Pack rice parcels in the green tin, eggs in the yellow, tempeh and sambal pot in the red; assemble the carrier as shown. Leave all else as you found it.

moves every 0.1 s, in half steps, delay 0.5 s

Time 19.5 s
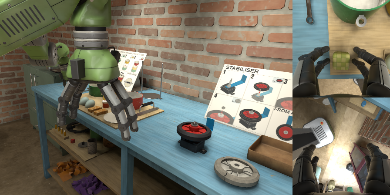C517 R479542346502600504593499464126t518426647i518574647m482574647r482426647e409508326 L398587550518597518569500428059t518537647i518463647m482464647r482535647e399522463

Lr500492498
Lr500491498
Lr500491498
hold
hold
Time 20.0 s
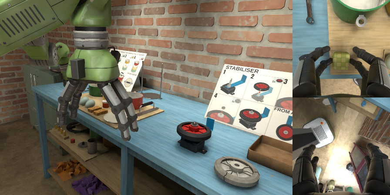C517 R479542346502600504593499464126t518426647i518574647m482574647r482426647e409508326 L398587550518597518569500428057t518536647i518464647m482470647r482529647e399522463

L499478498
L499456498
L500438500
L502428500
L516426508500498498500
L532434519
L555458535
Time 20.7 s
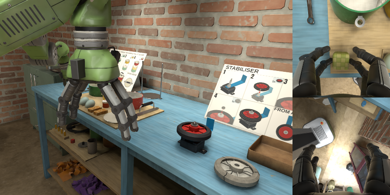C517 R479542346502600504593499464126t518426647i518574647m482574647r482426647e409508326 L398582550518597518569500428056t518536647i518464647m482470647r482529647e399521463

L575482546
L584496550500498500500
L584498550
L579500547
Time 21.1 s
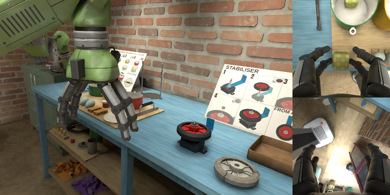C517 R479542346502600504593499464126t518426647i518574647m482574647r482426647e409508326 L403567553519596519570500429056t518536647i518464647m482470647r482529647e400516465

L570498541
L556498531
L538496522502498500500
L518496511
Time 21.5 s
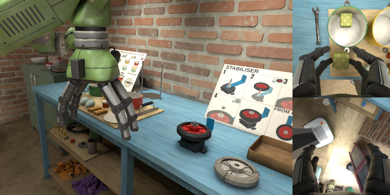C517 R479542346502600504593499464126t518426647i518574647m482574647r482426647e409508326 L419566563518597518571500429056t518536647i518464647m482470647r482529647e406511474

hold
L499498498500500498500
hold
hold
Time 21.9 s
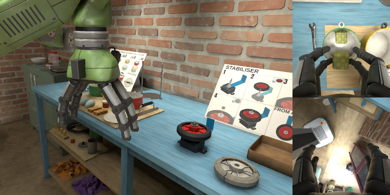C517 R480542346502600504593499464126t518426647i518574647m482574647r482426647e409508326 L431567570518597518571500430056t518536647i518464647m482470647r482528647e412507482

L499518498500498500500
L498540500500494500500
L500554500502494500500
L500552502502494500500
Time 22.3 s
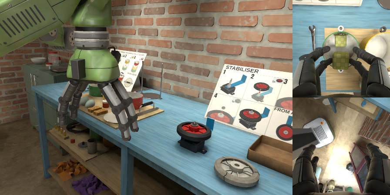C517 R479542346502600504593499464126t518426647i518574647m482574647r482426647e409508326 L432567571518597518571500430056t518536647i518464647m482470647r482528647e412506482

L501546502
L503536503
L503526503
L502516500
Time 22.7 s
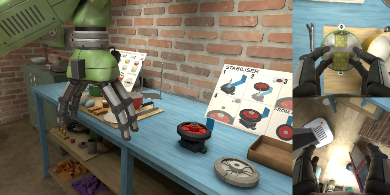C517 R479542346502600504593499464126t518426647i518574647m482574647r482426647e409508326 L432576571518597519574500432056t518536647i518464647m482470647r482528647e412508482

L500506500
hold
hold
hold
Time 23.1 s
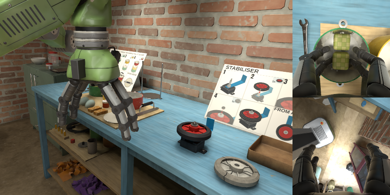C517 R480542346502600504593499464126t518426647i518574647m482574647r482426647e409508326 L433583572517597519575500433056t518536647i518464647m482470647r482528647e413509484

hold
Lm500494500r500507500
Lm500493500
Lm500492500r500508500
Lm500495500r500506500
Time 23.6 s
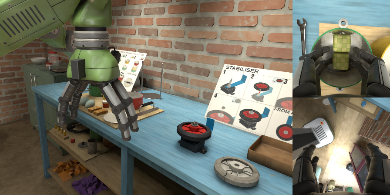C517 R479542346502600504593499464126t518426647i518574647m482574647r482426647e409508326 L433584572517597520575500433056t518536647i518464647m482470647r482529647e413509484

Lm500498499r500502500
hold
Lm500500499r500499500
Lm500501500r500498500
hold
